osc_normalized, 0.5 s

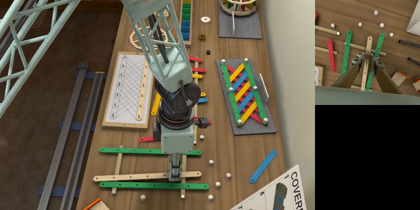R 541 340 34, 0 0 -100, 13 -99 0, 17. Camera 554 -377 1079, -6 68 -73, 100 8 0

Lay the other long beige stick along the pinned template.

[-0.128, 0.261, 0.338, 0.004, -0.005, 0.293, 0.82]
